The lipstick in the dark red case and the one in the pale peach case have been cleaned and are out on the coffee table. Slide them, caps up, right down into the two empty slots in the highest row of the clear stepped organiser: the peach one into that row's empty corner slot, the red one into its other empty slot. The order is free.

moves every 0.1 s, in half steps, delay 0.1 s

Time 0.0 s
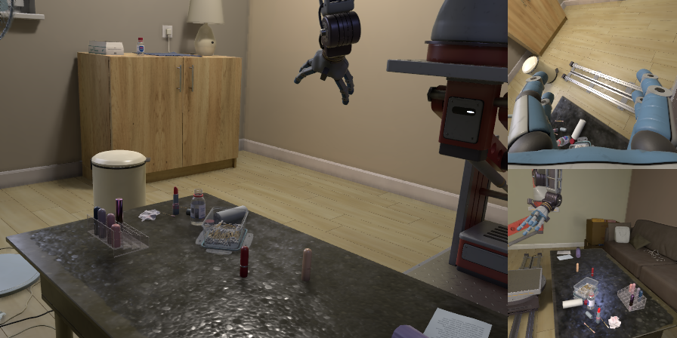C515 R552532602500560580591532476126t518426647i518574647m482574647r482426647e538401562

hold
R496506491500498500500t500504500i500496500m500496500r500504500
R486516477498494498500t500507500i500493500m500493500r500507500
R476532457497490495500t500510500i500491500m500491500r500509500
R469542441495484493500t500510500i500490500m500490500r500510500
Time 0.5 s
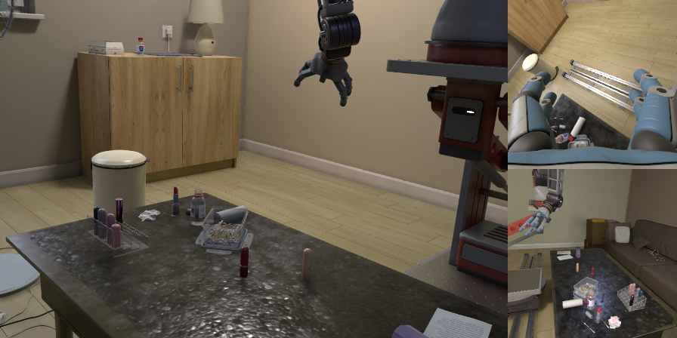C515 R550534599499560580592531478120t518432647i518568647m482568647r482432647e536402561

R464552426494478491500t500508500i500490500m500490500r500510500
R461556417490472490500t500506500i500489500m500489500r500511500
R462560411488468487500t500505500i500489500m500489500r500511500
R467558410489466486500t500506500i500489500m500489500r500511500
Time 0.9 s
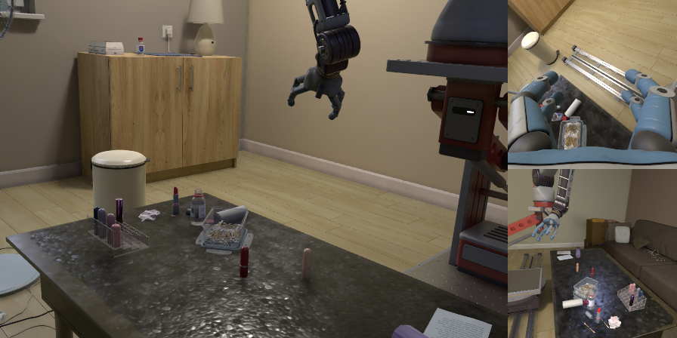C515 R543544584490565576597524491096t518443647i518555647m482555647r482445647e524412550

R471558411489464486500t500507500i500489500m500489500r500511500
R474554413489464486500t500508500i500489500m500489500r500511500
R478552416489464486500t500508500i500489500m500489500r500511500
R480550415489464486500t500508500i500489500m500489500r500511500
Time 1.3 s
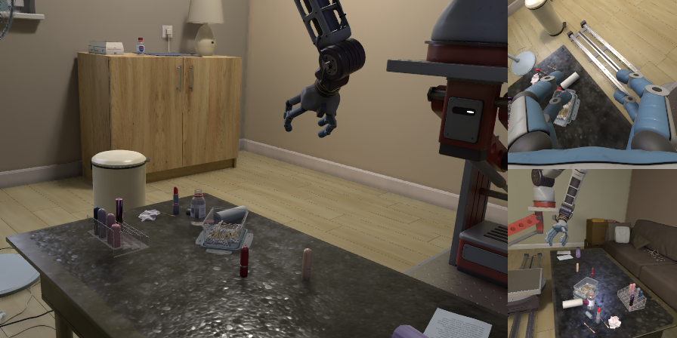C515 R536557564479572566598513517071t518453647i518540647m482540647r482460647e512425531

R486548416487464485500t500508500i500489500m500489500r500511500
R488546414487464485500t500508500i500488500m500488500r500512500
R493546413486464487500t500509500i500494500m500494500r500506500
R495548409489464486500t500510499i500495499m500495499r500505499
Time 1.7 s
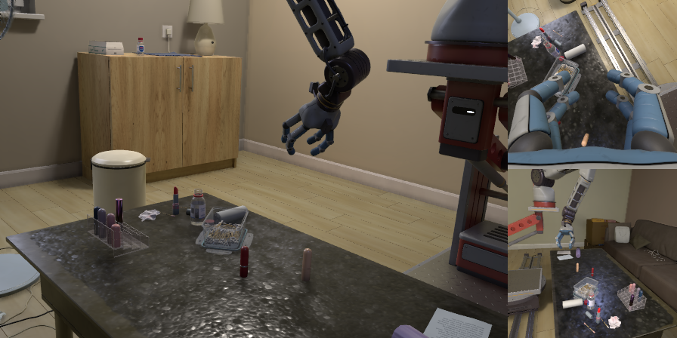C515 R534567546471580553591506540048t518463647i518527647m482527647r482473647e507433515

R498546408489464486500t500511500
R499548402489464486500t500503499i500493498m500493498r500507498
R501550400487464485500t500509497i500483495m500483495r500517495
R500550398488466487500t500502500i500501501m500501501r500499501
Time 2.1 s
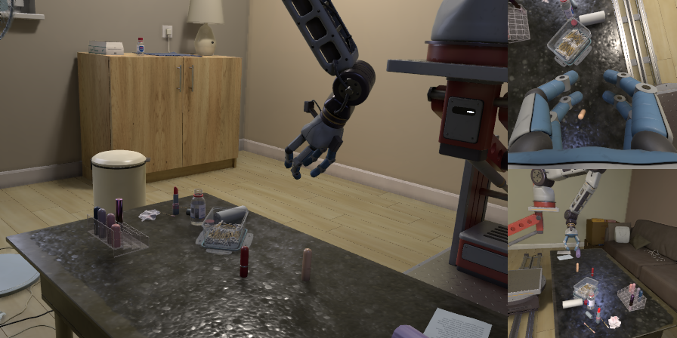C515 R533577526468586539579501562030t518473646i518519645m482519645r482481645e506441496

R501554402490470488500t500504500i500498500m500498500r500502500
R502560409490474490500t500499501i500509502m500509502r500491502
R502564429492480490500t500500501
R501564451495486495500i500505501m500505501r500495501
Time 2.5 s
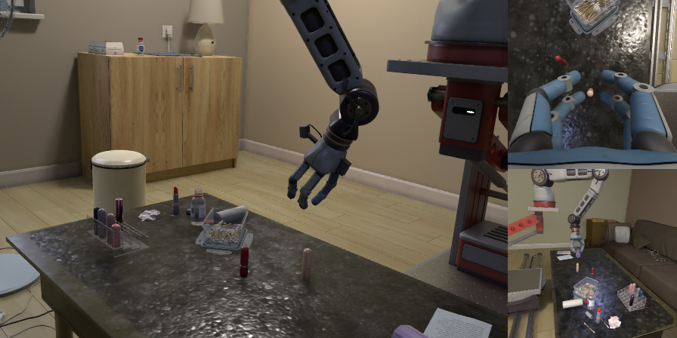C515 R534587510468590529567500574030t518476646i518521646m482521646r482478646e509446480

R500558471496492497500
R501548486
R499532494
R500516498
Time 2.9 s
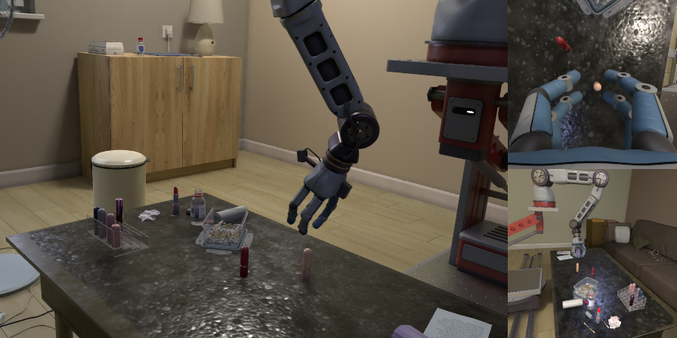C515 R534598504469591526564500577034t518475647i518525646m482525646r482475646e511457473

R500504500
hold
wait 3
R500520510
R500538518
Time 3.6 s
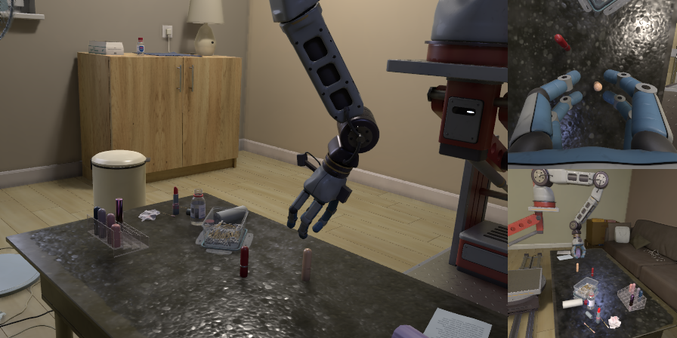C515 R534599504469592525564500577034t518475647i518525646m482525646r482475646e511459472

R502554521
R501556515
R501552506
R500540502
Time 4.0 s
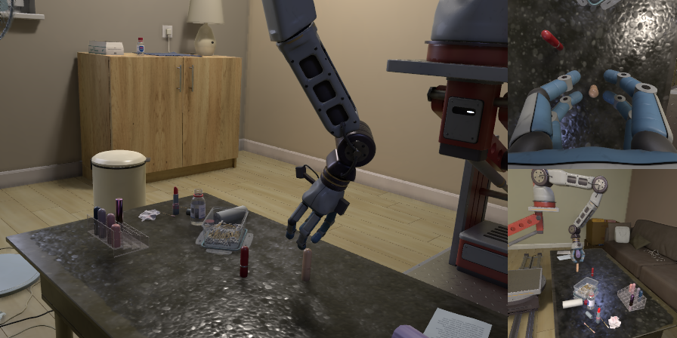C515 R534608507469592526564500577034t518475647i518525646m482525646r482475646e509468478

R500524500
hold
R500502500
hold
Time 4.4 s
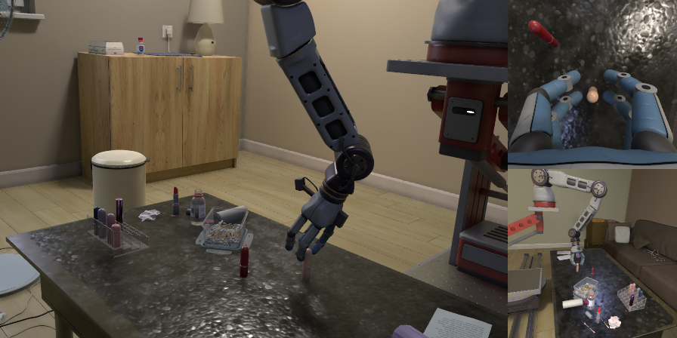C515 R534614508469592526564500577034t518475647i518525646m482525646r482475646e510474478

hold
R500502500
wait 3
R500504498
R502508498
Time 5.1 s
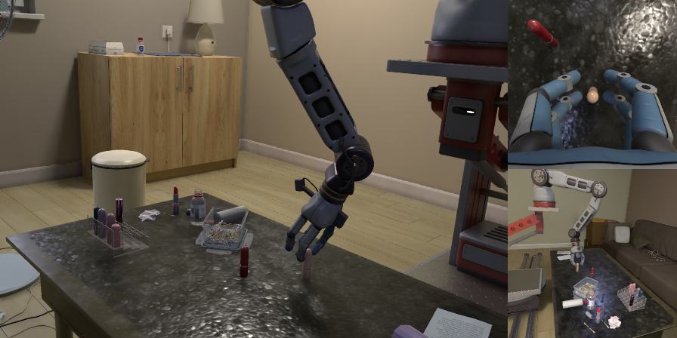C515 R534615508469592525564500577034t518475647i518525646m482525646r482475646e510474478

R502508498
hold
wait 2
Rm500494501r500506501
Rm500489498r500511498
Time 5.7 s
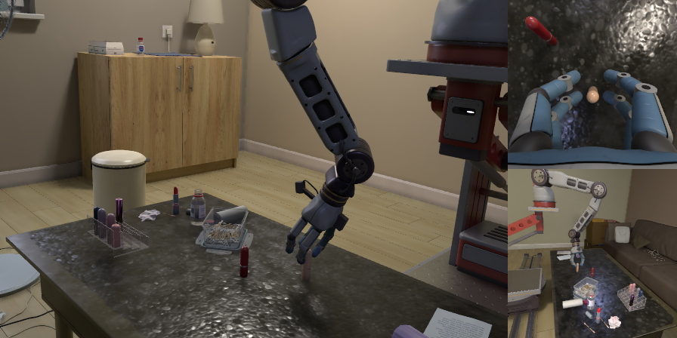C515 R534616507469592525564500577034t518475647i518525646m482525646r482475646e510475478

Rm500488497r500512497
Rm500488496r500512496
Rm500489497r500511497
Rm500488496r500512496
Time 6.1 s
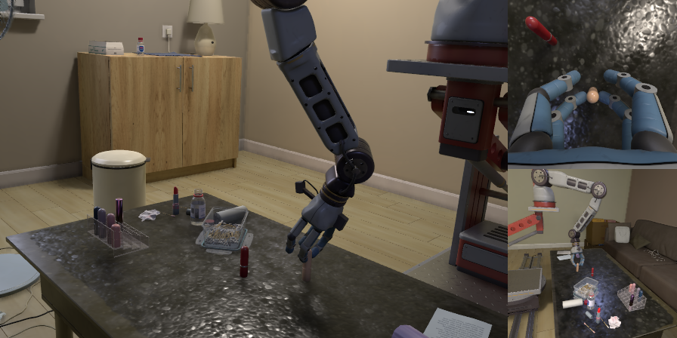C515 R534616507469592525564500577034t518475647i518525646m482516645r482484645e510475478

hold
hold
hold
R500482500
R500460500
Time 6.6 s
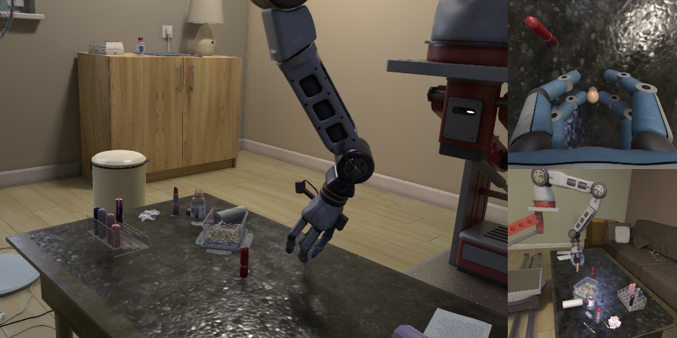C515 R534616507469592525564500577034t518475647i518525646m482515645r482485645e510475478

R498436500
R498422500
R486406497
R472402497
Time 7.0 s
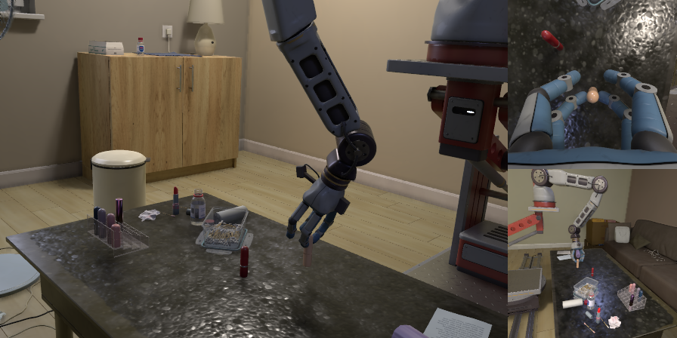C515 R534602507469592525564500577034t518475647i518525646m482515645r482485645e509460478

R446412493500498500500
R424432491
R403456487500498500500
R394476487500498500500
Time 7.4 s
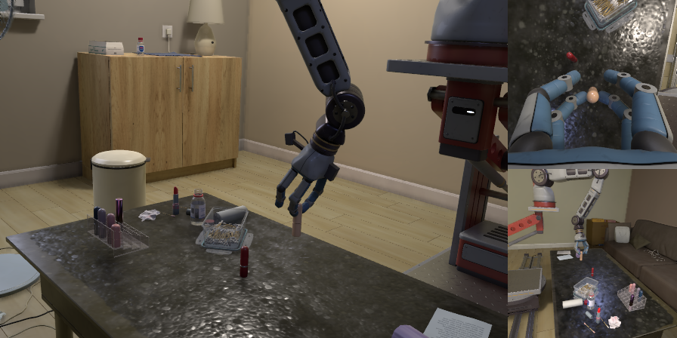C515 R524587506468592525563500578034t518475647i518525646m482515645r482485645e509442480

R391490487
R389496486500498500500
R389498484
R391498487500498500500
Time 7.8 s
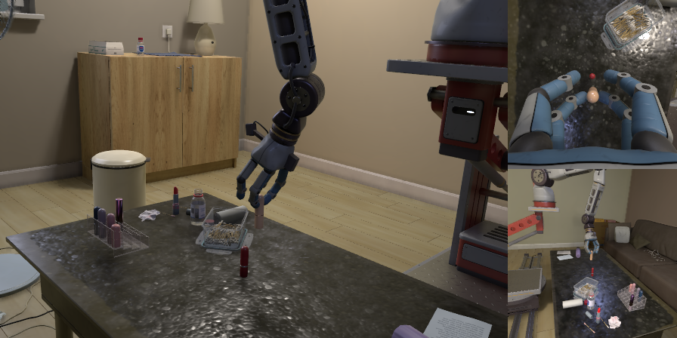C515 R503584503468592525562500579034t518475647i518525646m482515645r482485645e510433485

R389496486500496500500
R389496486
R391496485
R397498486500498500500
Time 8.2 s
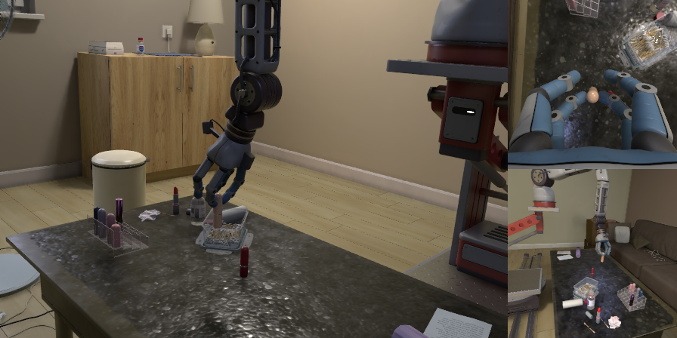C515 R480583501468592524560500580034t518475647i518525646m482515645r482485645e510432487

R407498488
R418498490
R433498491
R446498493
